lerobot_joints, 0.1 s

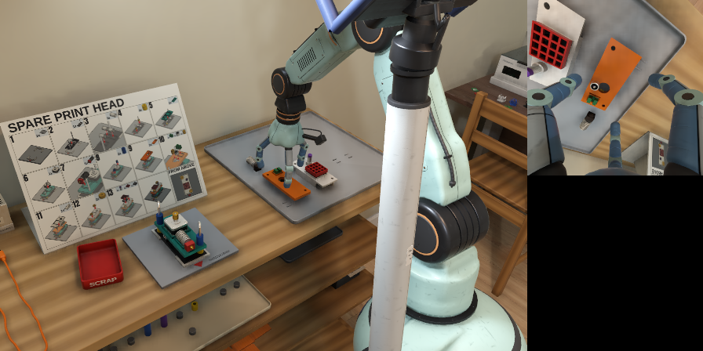R joints 6 20 108 2 43 -96, 446 -48 74, 0 0 -100, 1 100 0, 105, tips 0 -61 147, 52 30 147, -52 30 147. Torso joints 251. Base. Camera -354 725 826, 61 -54 -57, -63 -77 6
{"j1.pos": 6.0, "j2.pos": 20.4, "j3.pos": 107.6, "j4.pos": 1.5, "j5.pos": 43.0, "j6.pos": -96.3, "grip.pos": 74, "thumb_x.pos": 0.0, "thumb_y.pos": -60.7, "thumb_z.pos": 146.6, "index_x.pos": 52.4, "index_y.pos": 30.4, "index_z.pos": 147.0, "middle_x.pos": -52.2, "middle_y.pos": 30.5, "middle_z.pos": 146.6, "t1.pos": 251.4, "forward.pos": 0.0, "left.pos": 0.0, "turn_left.pos": 0.0}

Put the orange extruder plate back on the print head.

{"j1.pos": 6.0, "j2.pos": 20.6, "j3.pos": 107.9, "j4.pos": 1.4, "j5.pos": 42.5, "j6.pos": -96.0, "grip.pos": 74, "thumb_x.pos": 0.0, "thumb_y.pos": -61.2, "thumb_z.pos": 146.3, "index_x.pos": 52.7, "index_y.pos": 30.5, "index_z.pos": 147.0, "middle_x.pos": -52.6, "middle_y.pos": 30.6, "middle_z.pos": 146.6, "t1.pos": 251.5, "forward.pos": 0.1, "left.pos": 0.0, "turn_left.pos": 0.0}
